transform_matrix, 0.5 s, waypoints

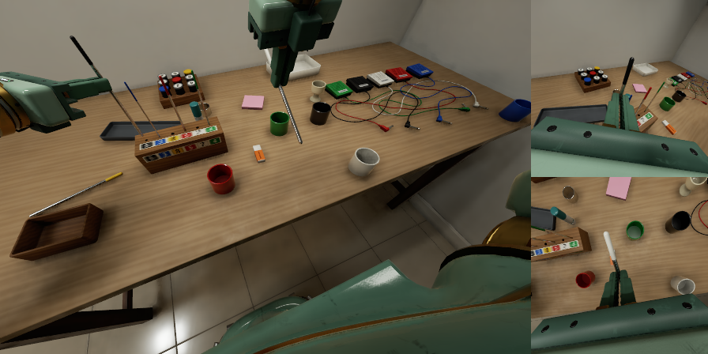R 515 -176 1028, 26 1 -96, 3 -100 -1, 6. L 626 135 1022, 74 -61 -28, -64 -77 0, 4. Base. Camera 214 -26 1190, 53 -21 -82, -37 -93 0
right matrix: 0.964 0.031 0.263 0.515 0.029 -0.999 0.014 -0.176 0.263 -0.006 -0.965 1.028; gripper: 0.006
left matrix: 0.215 -0.640 0.737 0.626 -0.182 -0.768 -0.614 0.135 0.960 -0.002 -0.282 1.022; gripper: 0.004
base: 0.000 0.000 0.000

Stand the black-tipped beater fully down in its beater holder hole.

right gripper: 0.000
left matrix: 0.216 -0.640 0.737 0.626 -0.185 -0.768 -0.613 0.136 0.959 -0.004 -0.284 1.014; gripper: 0.000
